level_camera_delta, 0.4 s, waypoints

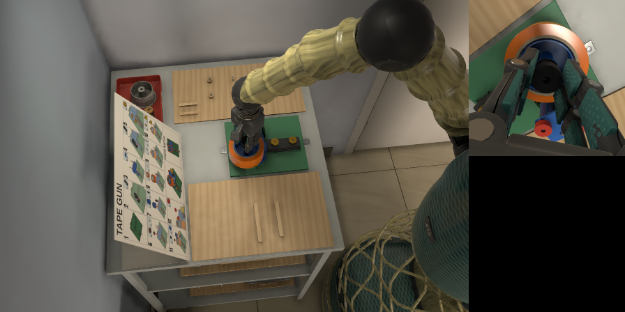R 24 1171 668, -1 100 -1, -72 0 69, 30. Base. Camera 1286, -1 89 46, 100 1 0

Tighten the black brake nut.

R501501501501519499513 B500500500
